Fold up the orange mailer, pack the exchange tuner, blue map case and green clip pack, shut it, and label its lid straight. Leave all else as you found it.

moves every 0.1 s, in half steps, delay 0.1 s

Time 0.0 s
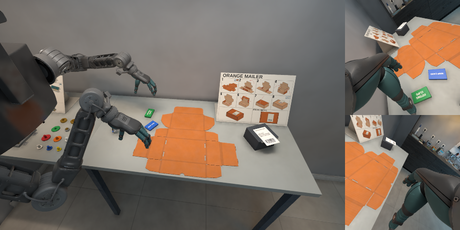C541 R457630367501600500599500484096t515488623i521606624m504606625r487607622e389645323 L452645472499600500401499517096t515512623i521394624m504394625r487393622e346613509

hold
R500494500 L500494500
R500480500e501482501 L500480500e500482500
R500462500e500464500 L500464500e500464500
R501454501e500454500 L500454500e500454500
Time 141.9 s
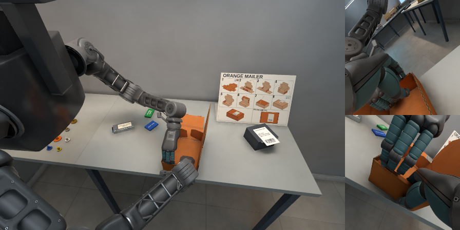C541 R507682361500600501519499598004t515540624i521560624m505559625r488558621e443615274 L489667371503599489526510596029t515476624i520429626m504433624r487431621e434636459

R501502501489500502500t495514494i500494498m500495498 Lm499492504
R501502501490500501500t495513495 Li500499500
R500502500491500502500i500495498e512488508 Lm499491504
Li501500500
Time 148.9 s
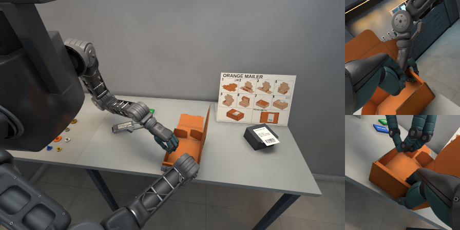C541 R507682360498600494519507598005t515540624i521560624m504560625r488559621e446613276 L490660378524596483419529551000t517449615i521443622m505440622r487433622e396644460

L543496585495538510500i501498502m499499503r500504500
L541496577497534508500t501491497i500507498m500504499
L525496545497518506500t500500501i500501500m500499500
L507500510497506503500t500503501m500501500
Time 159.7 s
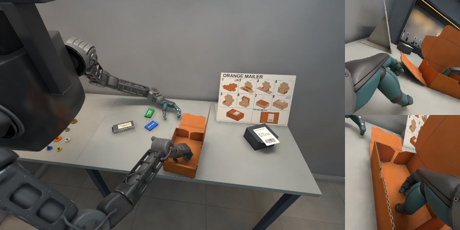C541 R504684383498600507583498556030t515524624i521569626m504569625r488569621e440625287 L494681456513545411402516494068t515495625i521412625m504412626r487411622e386627486

L562500481e559510499
Rt500499500 L552494485504508496500
L536486489509516492500
L522480491512524486500
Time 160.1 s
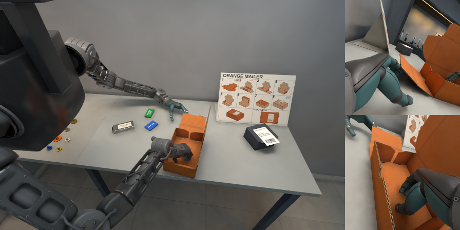C541 R504684383498600507583498556031t515523624i521569626m504569625r488569621e440625287 L505681453510546412402519499068t515495625i521412625m504412626r487411622e397628486

L513474493515528484500
Rt499500501 L507472493516530482500
L506474492516530482500
L507476490515530484500
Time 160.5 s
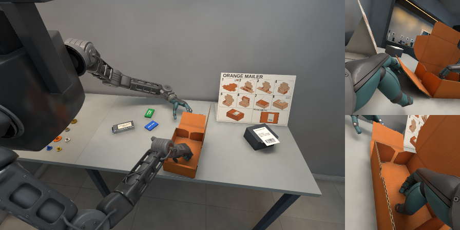C541 R504684383498600507583498556030t515524624i521569626m504569625r488569621e440625287 L508675451499555416407530521067t515495625i521412625m504412626r487411622e405626488

Rt499500500 L509476489515530484500
L510476490515530481500
Rm499506503 L509480489515532481500
L508482488512530481500
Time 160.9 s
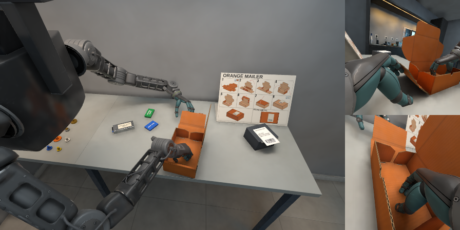C541 R504684383498600507583498556030t515524625i521569626m504570625r488569621e440625287 L510671449489564424419538544067t515495625i521412625m504412626r487411622e414625489

L508482488512530481500
Rt500501500 L508484485511530479500
Rm500506503 L509482483511530479500
L511484482511530479500
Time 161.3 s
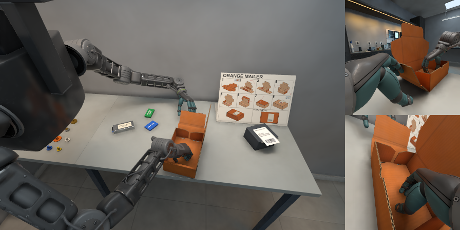C541 R504684383498600507583498556030t515524625i521569626m503569625r488569621e440625287 L512668447484572433437545564067t515495625i521412626m504412626r487411622e422623487

L511484482512530481500
L508486479511528479500e537488496
Rm500506503 L508488476507528475500i500499500e531492493
Rt500502500 L508490473502526473500i501498500
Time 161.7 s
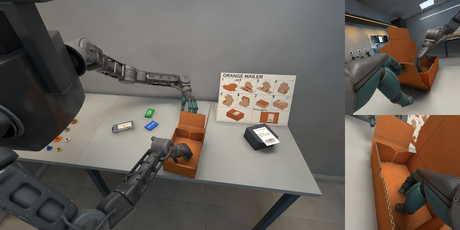C541 R504684383498600507583498556030t515524625i521569626m504569625r488569621e440625287 L514665444482580442460548578067t515495625i521413626m504412626r487411622e430621485

L510490469498524472500
L508492468498524472500
L508496468497524470500
L508498465495524472500
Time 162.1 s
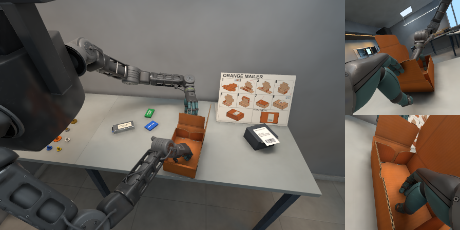C541 R504684383498600507583498556030t515524625i521569626m504570625r488569621e440625287 L516663437489582444486554583067t515495625i522413626m504412626r487411622e435622481

Rm501505503 L507498463497522473500
L503496456498520480500i499498499
L494494446500516492500
Rt499502499m500505503 L487500439500514500500
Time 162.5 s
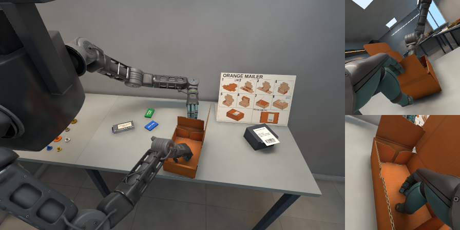C541 R504684383498600507583498556030t515524625i521569626m504569625r488569621e440625287 L518662429494582443508557581067t515495625i521412625m504412626r487411622e439623476

L485510440500516500500
Rt499503499 L489524444500516500500i500498500
Rt500501500 L491538452500514500500
Rt500499500 L493544460506510500500t500496500i500504501m500501500r500504500
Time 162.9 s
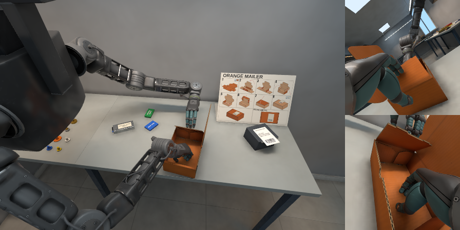C541 R504684383498600507583498556028t515526624i521569626m504568625r488569621e440625287 L516663419489582444516557580067t515495625i521412625m504412626r487411622e442625472

L500538470516506496500t501482499i500513500m500504499
Rt500498501 L509526478527502494500t502467496i500522499m500509499
Rm499506503 L515518484534500493500t503462491i500523497m500514498
L515514484534500493500t500472493i500516497m500508499r500507500e514484506
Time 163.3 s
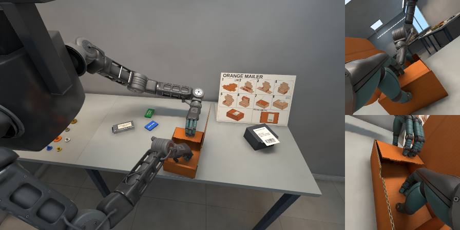C541 R504684383498600507583498556028t514525624i521569626m504568625r488569621e440625287 L516671413489589456522545586045t518482624i521424625m504419624r487415622e445624468

Rt501499500m500507503 L511514479531500493500i500513497m500510499r500515500
L505514485529500493500t500485496i500509499r500515500
Rt502500500m500508503 L502518490524500494500t499493499i500505500m500503501
Rm501508503 L499522493520500495500t499497500i500501500m500499500r500499500
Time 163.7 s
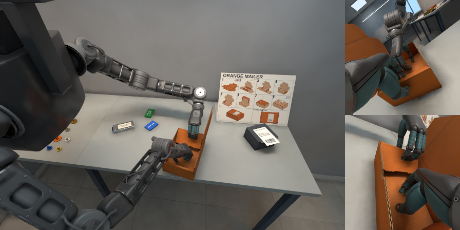C541 R504684383498600506583498556029t514524624i521569626m504568625r488569621e440625287 L519674411494597477524523594024t517471622i521433624m504430624r487429622e448622469

L497526494519500496500t499502501i500497500m500497500r500493500
L496526498516500496500t500499500i500500499m500501500r500495500
L496524504513500496500i500502500m500503500r500499500
L495522507513498496500r500503500
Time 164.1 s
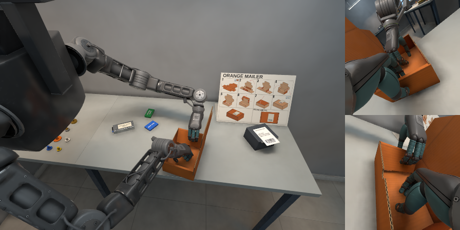C541 R504684382498600506583498556029t515525624i521569626m504569625r488569621e440625287 L520677411497599488525512596028t516473623i521431624m504428624r487425622e448622468

L495518507513498499500
L498516507511500498500t500491499i499503500r500507500
Rm500507503 L498512507510500499500t502476492i499511497m500505499
L497510508507498499500t503466485i499519494m500509498r501507498
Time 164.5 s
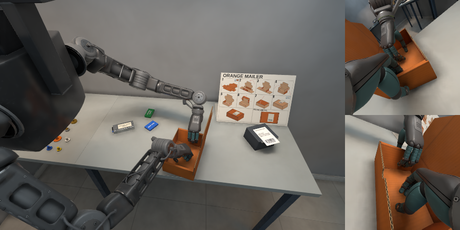C541 R504684382498600507583498556029t515525624i521569626m504569625r488569621e440625287 L520681412500600497526503597022t516469623i521432624m504430624r487429622e448622468

L498510510t503468485m500510497r501507498
L498508510t504468484i499520493m500512497
Rm499507504 L498508513i499521493
Rt501499501
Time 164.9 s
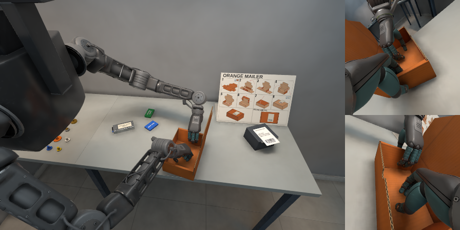C541 R504684382498600507583498556029t515525624i521569626m504569625r488569621e440625287 L520681412500600499526501597018t516466622i521434624m504431624r488430621e448621469

L499508514t504469485m501513496
L499508514501498501500
Rt501498500m500507503 L499508514
L499508514499498501500
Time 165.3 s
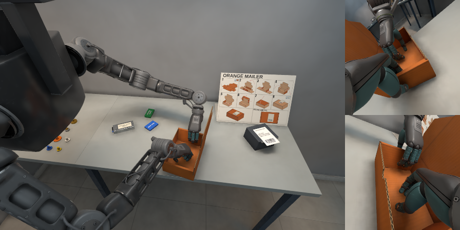C541 R504684382498600507583498556029t515525625i521569626m504569626r488569621e440625287 L520681413500600498526502597015t516464622i520435624m504432624r488431621e448621469

L498508513499498501500
L497506511499498501500t503471485i500520493m500512497r500505499
L497504508499498501500
L497504508497498503500i499519493r500504499
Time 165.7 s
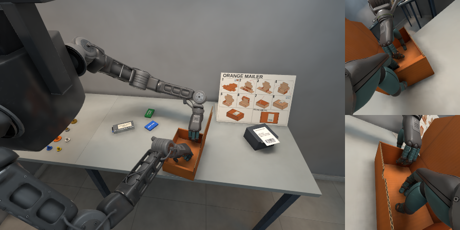C541 R504684383498600507583498556029t515525624i521569626m504569625r488569621e440625287 L521681414499600496525504597004t517458620i521440623m504437623r488435621e448621469

L497504508497500503500
L497504508496500498500t503473486i499520492m500511496
L498504510496498493500
Rm500508503 L497504511495496488500
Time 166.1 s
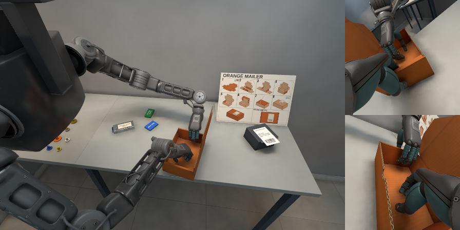C541 R504684382498600507583498556029t515525624i521569626m504569625r488569621e440625287 L521681414500600492526507596004t516457621i520440624m504437624r488435621e447622469

L495504510494496484500
L495504510492496480500
L498504510492496480500t503474486i499521491m501513495r500506498
L498504510492496480500
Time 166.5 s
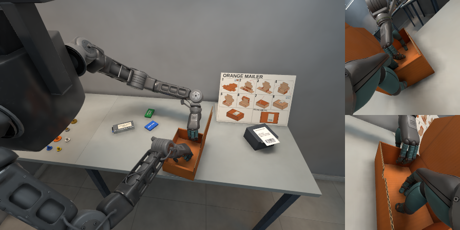C541 R504684382498600507583498556029t515525624i521569626m504569625r488569621e440625287 L521681414509599488525509596004t516457621i521440624m504437624r488434621e443623472

Rm500507503 L498504510491496478500
L501502510494496481500
hold
Rt500498500 Lt505475487m500514493r501506498
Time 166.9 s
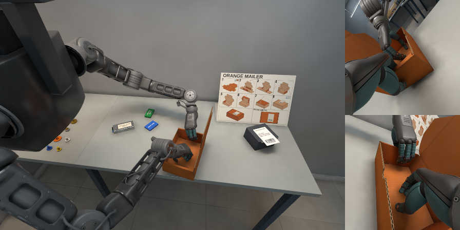C541 R504684382498600507583498556029t515525624i521569626m504570625r488569621e440625287 L520681414523596482526512596004t515457621i517439624m504437625r487434621e437625476

Rm500506503
hold
Rt500498500m500505503
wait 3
Rm500504503
Rt500500501
Lt504476487m501515492
hold
Rt499500500m500503503 L503502506496498490500
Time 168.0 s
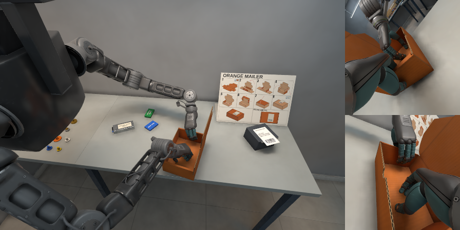C541 R504684383498600507583498556031t515524625i521569626m504570626r488569621e440625287 L520681414523596482526512596004t515457621i517440624m503437625r487434621e437625476

Rm500503502 L504504504491498478500
Rt499501499 L506504503487498468500
Rm501503502 L506504500484498465500
L507504499486498464500
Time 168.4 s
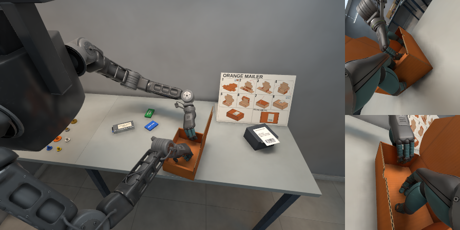C541 R504684383498600507583498556031t515524625i521569626m504570626r488569621e440625287 L520681414534591477528514595004t514458621i517440624m503438625r488435621e432627477

Rm501502502 L507504496486498464500
Rm501501502 L507506496486498467500
L504508496487498471500
L503514497491496476500
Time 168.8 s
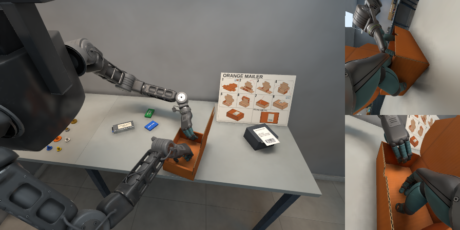C541 R504684383498600507583497556030t515525624i521569626m504571625r488569621e440625287 L522682413555577468532517593004t514459621i517441623m503439624r488435621e422632477

Rt501500501 L501520499494496481500e481514491
Rm500500503 L501526499495496486500t506474487i503518492m502514491r500505499
Rt501499501 L500534500495496486500t506470483i503517493m501509496r500504499
Rm500500502 L499536499
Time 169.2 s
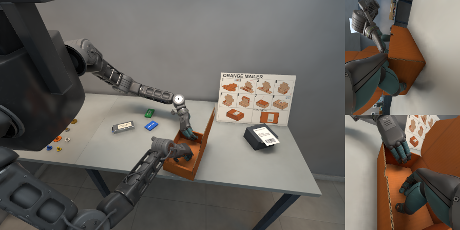C541 R504684383498600507583498556029t515525624i521569626m504570626r488569621e440625287 L522682413562571466532517593004t514459621i519442623m504439624r488435621e420632477

Rt501500500 L497538500
hold
hold
R486520494 L503528497498504491500
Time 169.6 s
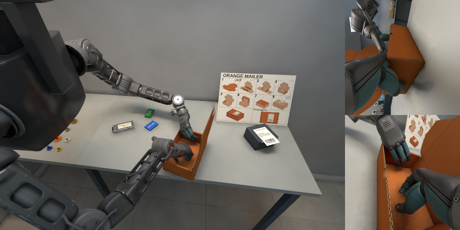C541 R504684383498600507583498556030t515524625i521569626m504569626r488569621e440625287 L523682413563570467530517594003t513458621i522441624m504437625r488434622e419633477

R486518494m501502501 L509522495497508494500
R486516494 L513514493497510497500
R488514492t501500499 L513508493497508500500
R489512497498492504500e509490498 L501506501496498498500
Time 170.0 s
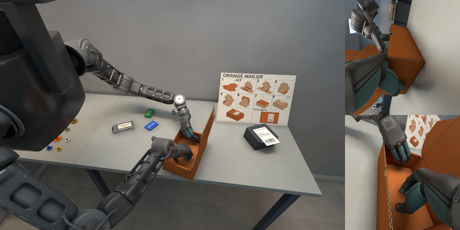C541 R504684383498600507583498556029t516525625i521569626m504570626r488569621e440625287 L524682413560572465535516592003t513458621i522441624m504437625r487434621e423632476

R490512498498484504500m500499501 L485508511497486497500
R490512501498478504500 L475508517497480497500
R490512504498478504500t499500501 L469508523499478499500
R493512504498478504500 L468506524499478499500
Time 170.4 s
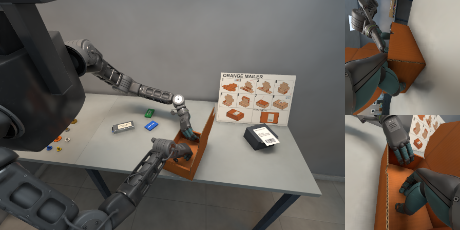C541 R503684383497600506576498565029t516525624i521569626m505569625r488569621e442622286 L522682415563571470526517595004t512458621i522441624m504437625r487433622e416632479

R494512503498480504500 L468506521499478499500
R496512501497480503500 L470506520499476499500
R494512500499480501500 L471506519499478499500t506478489i498513495m500509496r500505498
R496514496m499501501 L480506513499486499500t502492497i499505499m500503499r500502500
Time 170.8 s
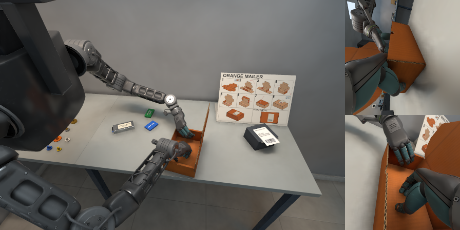C541 R503684385496600505567499574029t515525625i521569626m505568625r488569621e445620287 L517682418567571478513517598004t512458621i522441624m504436625r487432622e409631482

R497516494t500500499 Lt500501500i500499500m500499500r500499500
R496518493497498503500 Lt500503500i501497500m500497500r500497500
R496520493 L496504504501498499500t501505500i501496500m500496500r500496500
Rm499502502 Lt502520502i501485500m500487499r501492500
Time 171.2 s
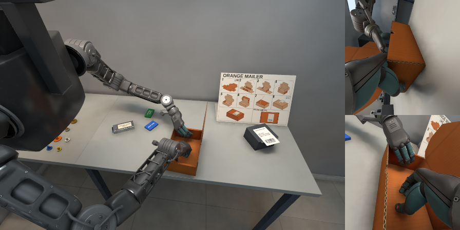C541 R503684386496600505562499578029t516524624i521569626m504568625r488569621e446619287 L515682420568571482507518598009t512460621i521438624m504433626r487429622e405631483

Rm499503502 L497498503t502519503i500485501r500490499
Rt499502500 L497472500499500501500t502515503i499491501m500494500r500495499
Rm499504502 L499442501498502504500m500501500r500501500
Ri500501499 L503428500498504515500t501503501
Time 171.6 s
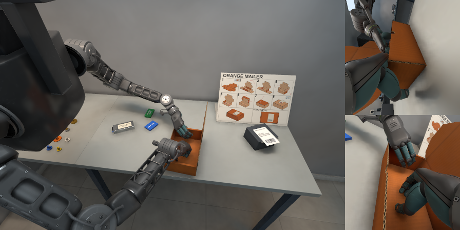C541 R503684386496600505562498578029t515524624i521568626m504568625r488569621e446619287 L514680420567572483507517598040t514478624i522424625m504422625r487421621e405630485

L507432499500506530500i500501500r500503500
Rt499502501m500504503 L508438500499504537500
L508446503496502537500t500506500i500495500m500495500r500495500
Rt499503501i500500501 L507458507490496534500t500508500i500492500m500492500r500492500
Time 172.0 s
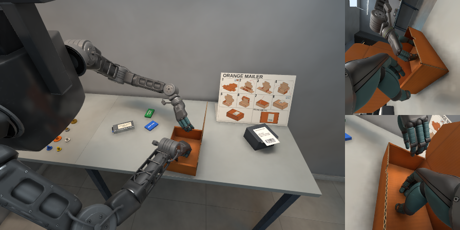C541 R503684386496600505562499578030t515524624i521569625m504568625r488569621e446619287 L515665420550584481506518598042t515481625i521425625m504424625r488424621e416622491

Rm499505503 L508468512485490533500
L508478514482484530500m500497500
Rt499502499 L511484517479482527500i500499500
Rm500506502 L509490519479480525500
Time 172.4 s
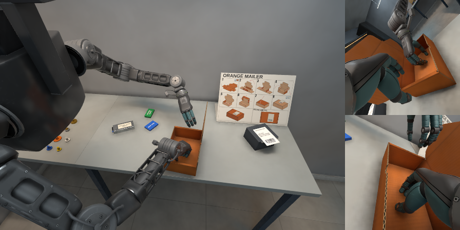C541 R503684386495600505562499578029t515525625i521569626m504568625r488569621e446619287 L517659423531592475493528596056t515489625i521417625m504417625r488417622e420621491

Rt499502499 L509490519479480525500
L509492519479480525500
L511490517478480523500e501498501
L509492519478478523500
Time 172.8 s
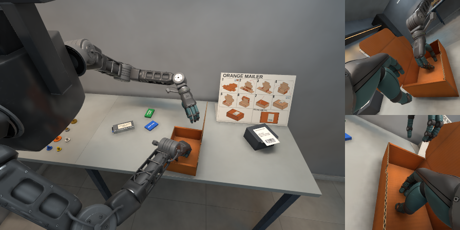C541 R503684386496600505562499578029t515525625i521569626m504568625r488569621e446619287 L518657426520592466475538589057t515489625i521417626m504417625r488416622e421621490

Rm500506503 L511490520479478525500
Rt498502499 L509492519479480525500
Rm500507503 L509492519478480523500
L506492519478480523500
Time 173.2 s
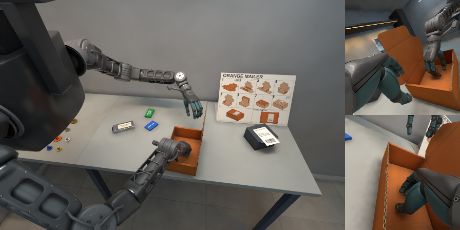C541 R503684386496600505562499578029t515525624i521569626m504568625r488569621e446619287 L520654430508588453452545576057t515489625i521417626m504417625r488416622e420621490

L508492520479480525500
Rm499508503 L509492519479480525500
Rt499501500 L509494519479478525500
Ri500499499 L506494519481478523500
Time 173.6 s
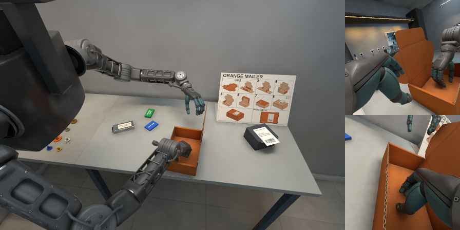C541 R503684386496600505562498578028t514526624i521569626m504568625r488569621e445619287 L522652433501581441434545560057t515489625i521417626m504417625r488416622e420621490

L508492520479480525500
Rt500500501m499508504 L508492520478480523500
L509492519478480523500
Rt500499501i500501501m499509504 L506494519479480525500
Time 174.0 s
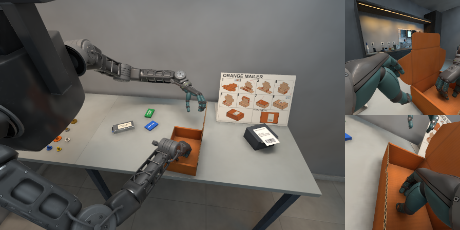C541 R503684386496600505562498578027t514526624i521568625m504568625r488569621e445619287 L524650437497572431420540545057t515489625i521417626m504417625r488416622e419621490

L506494519479480525500
L506494519479478525500
L506492519479478525500
Rt501498500 L506492519479480522500
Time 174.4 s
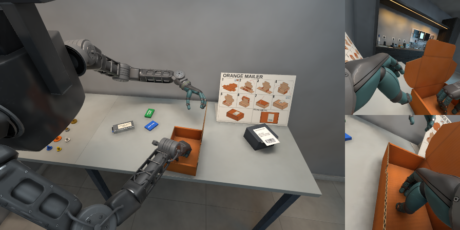C541 R503684386496600505562499578028t514526624i521569626m504568625r488569621e446619287 L526648440497560420408529526057t515489625i521417626m504417625r488416622e417621491

Rm500510503 L505494517481482520500e491490511
Rt501497500 L502498509487488515500
L501500504
Rm499510504
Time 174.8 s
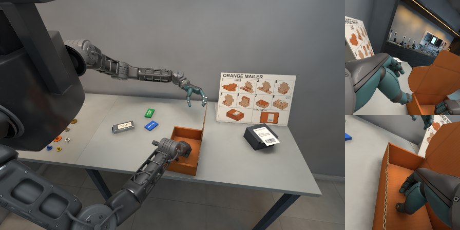C541 R503684386496600505562499578028t515526624i521569626m504568625r488569621e446619287 L527646443499549413402517511057t515489625i521417626m504417625r488416622e415619493

Rt501497501
Rm499511504
Rt501496501 L499500499
hold
L500500497
Rm499512504
hold
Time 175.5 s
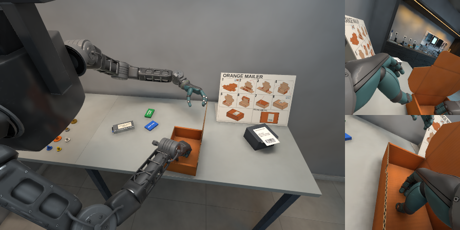C541 R503684386496600505562499578028t515526624i521569626m504568625r488569621e446619287 L527646443499549413402517511057t515489625i521417626m504417625r488416622e416619493

Rt502495501
hold
L516504494500506500500
Rt502494501 L546506479499520501500
Rm499513505 L576510468494524508500
L592518464491516517500
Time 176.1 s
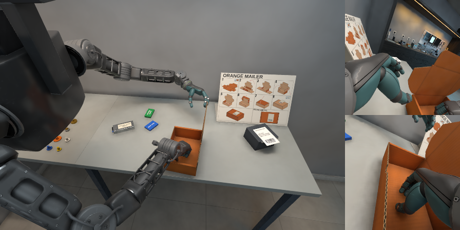C541 R503684386496600505562499578029t515525624i521569626m504568625r488569621e446619287 L533647440491548413403516519057t515489625i521417626m504417625r488416622e430621486

L589528461489506524500
Rm499512504 L581532458489502524500
Rt499501500 L557526453492500521500
Rt499503500m499509504 L509514445
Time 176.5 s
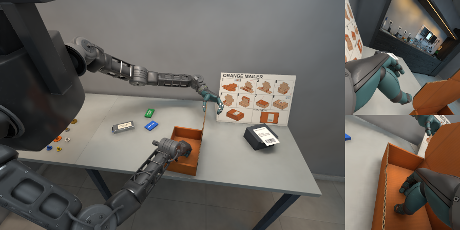C541 R503684386497600505562498578035t517521625i521569626m504572626r488569621e445619287 L551652431479538410403503524057t515489625i521417626m504417625r488416622e453617469

Rt499504499m499508503 L464508452
Rm500507503 L437506476
Rm500506503 L435502495e432520547
Rm500504503 L435500492e435514544
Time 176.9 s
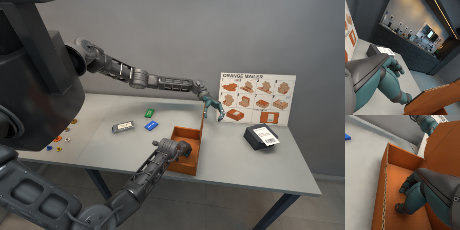C541 R503684386497600506562497578032t516524624i521569626m503573626r488569621e445619287 L546653423478538410403500524057t514489625i521417626m504417625r488416622e445622473

L440502476e442512532
Rm500504502 L446502460t501503500e454512521
L458504446t502505500
Rm500505503 L473504435t503507500
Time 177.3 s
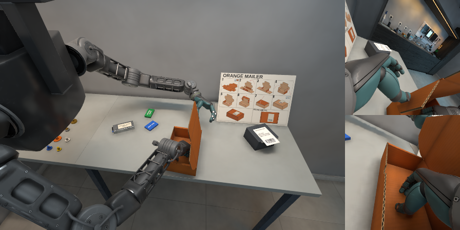C541 R503684386497600506562498578030t516525624i521569626m504570625r488569621e445620287 L533653419478538410403500523053t513485624i521417626m504417625r488416622e431625481

Rt499500500 L488504432t504507500
L501504439t504506500
L507502461
L502500487
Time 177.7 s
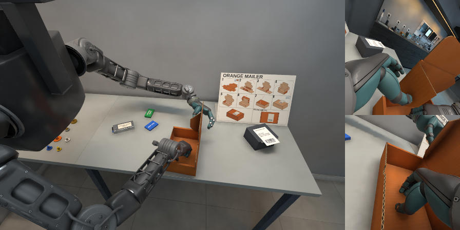C541 R503684386497600506562498578030t515525624i521569626m504570625r488569621e445619287 L531653407478538410403500524060t515493624i521417626m504417625r488416622e432627478

Rm500505503 L497502517t502499500
L494502546t501498500
Rm500504503 L502502567t501497501
L517502577t500496501
